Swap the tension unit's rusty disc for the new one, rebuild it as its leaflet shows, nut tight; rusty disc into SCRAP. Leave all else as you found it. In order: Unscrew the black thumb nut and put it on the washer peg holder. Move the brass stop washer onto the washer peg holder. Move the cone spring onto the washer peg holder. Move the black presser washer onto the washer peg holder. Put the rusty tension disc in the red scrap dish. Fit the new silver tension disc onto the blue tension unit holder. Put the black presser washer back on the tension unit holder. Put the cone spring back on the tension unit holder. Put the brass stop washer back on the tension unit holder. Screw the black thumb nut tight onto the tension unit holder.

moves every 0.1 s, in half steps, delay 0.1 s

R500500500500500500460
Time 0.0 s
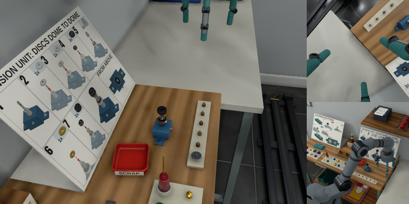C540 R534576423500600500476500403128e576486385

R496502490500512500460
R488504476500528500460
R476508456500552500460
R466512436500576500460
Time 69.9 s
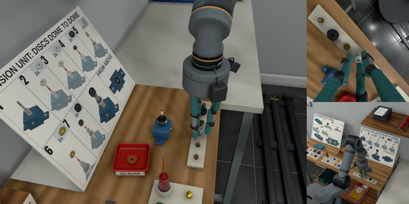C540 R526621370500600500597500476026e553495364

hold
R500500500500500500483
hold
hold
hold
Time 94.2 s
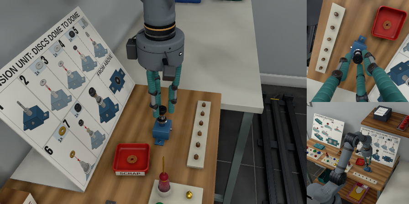C540 R501606374500600500447500415032e547496360

R500500500500390500500
R500500500500390500500
R500500500500388500500
R500500500500390500500
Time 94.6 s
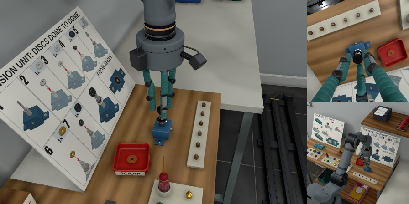C540 R502606374500600500528500404032e548497362

R500500500500390500500
R500500500500388500500
R500500500502388500500
R500500500502390500500
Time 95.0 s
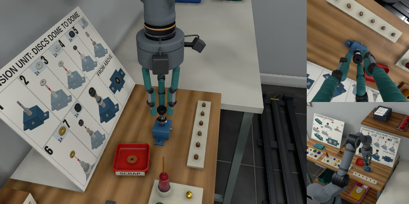C540 R502606375500600500594500466032e549497364

R500500500500388500500
R500500500500388500500
R500500500500390500500
R500500500500406500486
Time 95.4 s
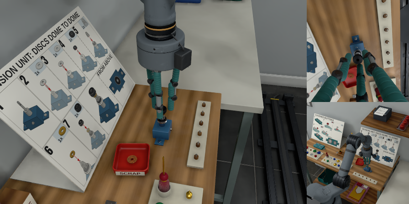C540 R502606374500600500588500547032e549498365

R500500500500482500500
R500500500500564500500
R500500500500604500500
R498500500500612500500
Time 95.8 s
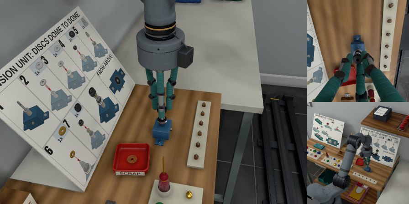C540 R502606374500600500597500524024e549498365

R498502500500612500500
R500502500500612500500
R500502500498612500490
R500502500498612500500
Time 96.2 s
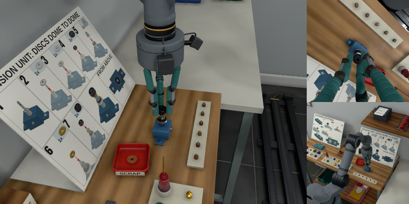C540 R502606374500600500588500452024e548497363

R500502500498610500500
R500502500500610500500
R500502500500612500500
R500502500498612500500
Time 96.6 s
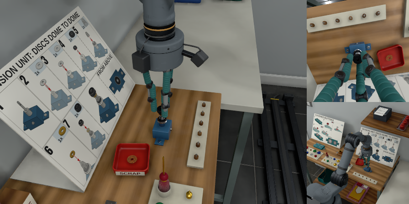C540 R501606374500600500513500401024e547497362

R500502500500612500500
R500502500500612500500
R500500500500610502500
R500500500500610502500
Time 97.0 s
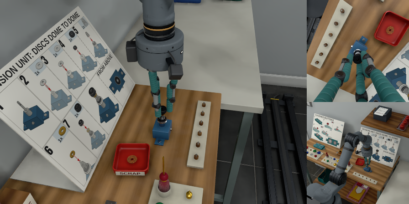C540 R501606374500600500435500424024e546496360

R500500500500610500500
R500500500500612500500
R500500500500610500500
R500500500500610500500
